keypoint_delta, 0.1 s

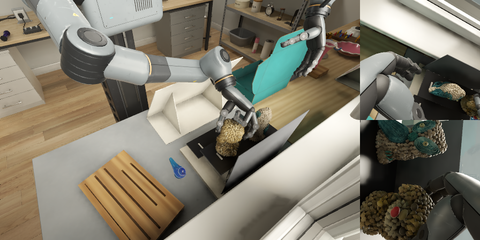R 165 450 366, -23 72 -66, 96 5 -28, 64, tips 17 1 124, 27 84 125, 6 80 124, -13 41 57. L 370 310 557, -74 56 -38, -67 -67 32, 96, tips 17 13 122, 29 -106 123, 6 -107 125, -18 -107 121. Base. Camera 665, 0 73 68, 100 0 0

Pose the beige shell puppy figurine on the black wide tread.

R501495494515503498486502507t501521501i499488499m500489497r500501500 L500500500502503499496496502t500500500i500499500r500500500 B500500500
